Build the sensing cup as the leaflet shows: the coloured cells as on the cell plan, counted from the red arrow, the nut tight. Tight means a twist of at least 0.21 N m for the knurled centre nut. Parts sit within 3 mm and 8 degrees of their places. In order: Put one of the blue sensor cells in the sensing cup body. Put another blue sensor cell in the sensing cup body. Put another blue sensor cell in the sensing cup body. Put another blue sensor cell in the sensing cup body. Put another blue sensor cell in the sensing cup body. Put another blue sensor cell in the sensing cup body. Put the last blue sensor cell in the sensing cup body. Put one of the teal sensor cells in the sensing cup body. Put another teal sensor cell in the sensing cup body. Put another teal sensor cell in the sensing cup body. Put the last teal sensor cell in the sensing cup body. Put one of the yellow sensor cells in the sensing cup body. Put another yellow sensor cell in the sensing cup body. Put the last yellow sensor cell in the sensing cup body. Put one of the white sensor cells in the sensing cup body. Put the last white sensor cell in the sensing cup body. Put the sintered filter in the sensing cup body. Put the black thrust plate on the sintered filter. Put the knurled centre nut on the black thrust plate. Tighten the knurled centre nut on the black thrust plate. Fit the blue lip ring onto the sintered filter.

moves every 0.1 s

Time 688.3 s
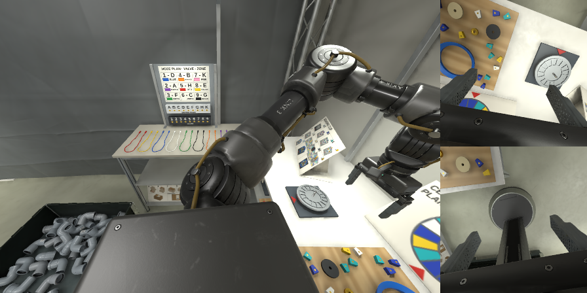C535 R568599214500600500512500401110e600512165 L616600322500600500488500599110e564514351 E584536

B507496439
L498500501 B507496441
B506496446
B506496449
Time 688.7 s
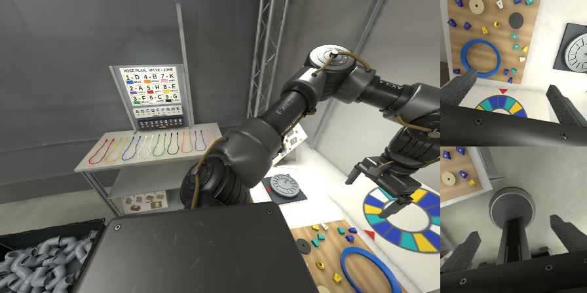C535 R568599214500600500512500401110e599512163 L616600323500600500488500599110e566514350 E584536

B505496452
B505496456
B505496459
L499499500 B505496463
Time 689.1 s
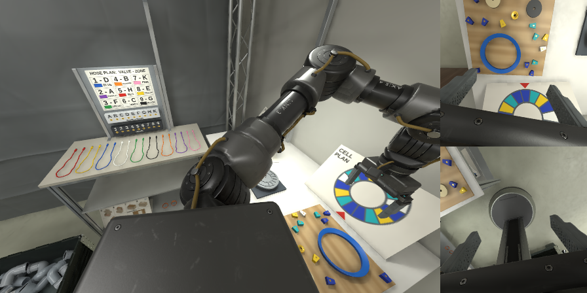C535 R568599214500600500512500401110e600512165 L616600323500600500488500599110e564514351 E584536

B504496468
B503496472
L499500501 B503496476
B503496480
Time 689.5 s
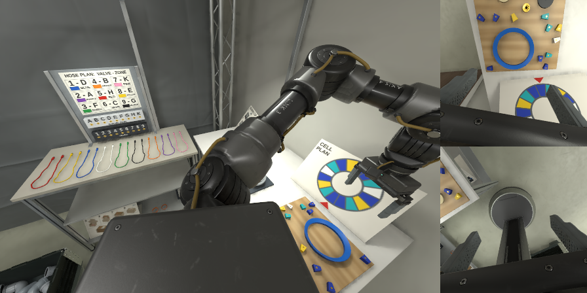C535 R568599214500600500512500401110e599512164 L616600323500600500488500599110e565514351 E584536

B502496485
R500500501 L500500501 B502496490
B501496493
hold
